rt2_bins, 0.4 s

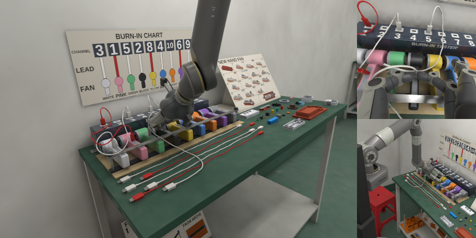R 710 -181 82, 66 -35 -66, -42 -90 5, 5, tips 0 -17 158, 30 94 177, 0 11 161, -30 95 176. Base. Camera 325 423 341, 45 -83 -33, -89 -45 -7

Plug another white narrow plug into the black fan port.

0 128 128 130 128 128 128 255 128 128 128 128 128 128 128 128 128 128 128 128 128 128 128
